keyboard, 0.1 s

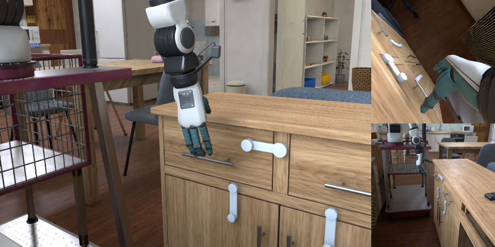R 48 222 870, 31 68 66, -7 71 -70, 96, tips 15 -12 123, 21 106 124, 4 106 125, -13 107 122. Camera 944, -1 23 97, 100 3 0

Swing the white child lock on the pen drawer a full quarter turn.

> d6 f8 s4 i3 e3
